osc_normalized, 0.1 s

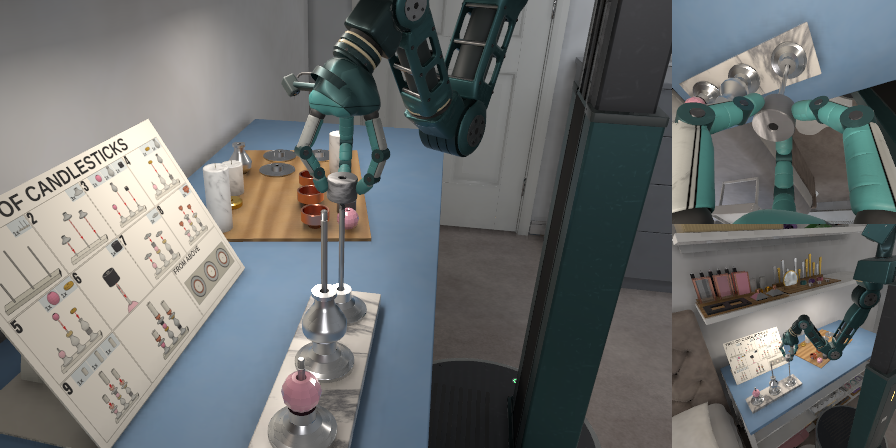R 274 339 993, -2 11 -99, -77 -64 -6, 34, tips 0 -30 152, 15 9 148, -24 14 152. Base. Camera 112 1040 1285, 21 -87 -45, -97 -24 1

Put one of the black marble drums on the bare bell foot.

[-0.004, -0.001, -0.015, 0.000, 0.000, 0.000, 0.74, 0.000, 0.000, 0.000, 0.000, 0.000, 0.000, 0.000, 0.000, 0.000, 0.000, 0.000, 0.000]
